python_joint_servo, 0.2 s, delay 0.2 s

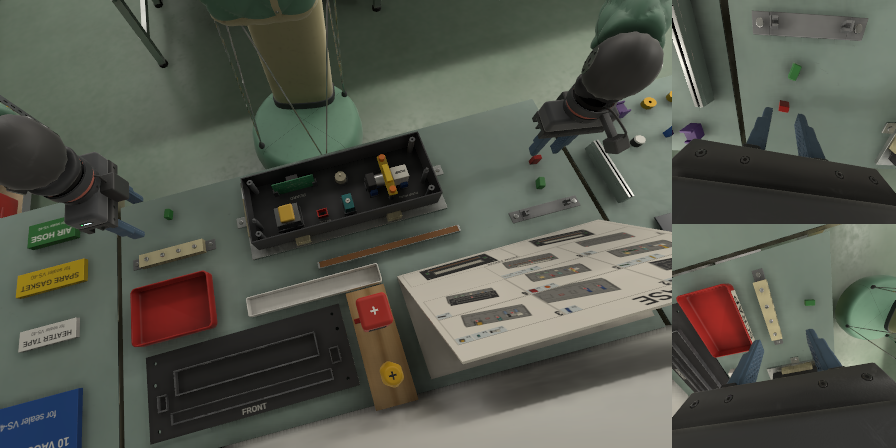R joints 94 44 -90 107 -87 91 -40, 754 -162 149, 0 0 -100, -97 -23 0, 60. L joints 114 87 -120 111 89 -84 27, 608 621 57, 0 0 -100, 5 -100 0, 32. Torso joints 569. Camera 975 241 665, -34 -7 -94, 1 100 -8
right.servo_j([1.634, 0.769, -1.569, 1.862, -1.515, 1.595, -0.705])
right.gripper.move(0.060)
left.servo_j([1.986, 1.525, -2.090, 1.938, 1.547, -1.464, 0.464])
left.gripper.move(0.032)
torso.move(0.569)

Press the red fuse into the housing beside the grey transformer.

right.servo_j([1.635, 0.769, -1.569, 1.863, -1.515, 1.596, -0.704])
left.servo_j([1.963, 1.523, -2.096, 1.935, 1.531, -1.432, 0.545])
